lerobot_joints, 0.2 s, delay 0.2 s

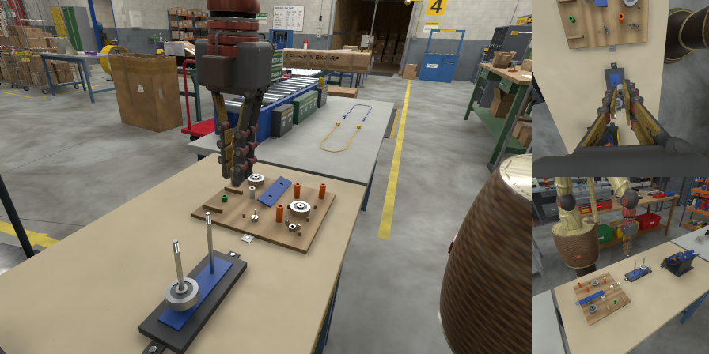R joints -40 16 26 95 -1 43 -68, 465 358 206, 1 0 -100, -95 -32 -1, 13. Torso joints 329. Base. Camera 145 611 396, 63 -63 -45, -70 -72 3
{"j1.pos": -39.7, "j2.pos": 15.6, "j3.pos": 25.7, "j4.pos": 95.0, "j5.pos": -0.9, "j6.pos": 42.9, "j7.pos": -68.2, "grip.pos": 10, "t1.pos": 328.7, "forward.pos": 0.0, "left.pos": 0.0, "turn_left.pos": 0.0}

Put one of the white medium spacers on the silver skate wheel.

{"j1.pos": -47.1, "j2.pos": 22.4, "j3.pos": 23.2, "j4.pos": 86.4, "j5.pos": -0.1, "j6.pos": 47.1, "j7.pos": -62.4, "grip.pos": 7, "t1.pos": 328.7, "forward.pos": -0.1, "left.pos": 0.1, "turn_left.pos": 0.0}
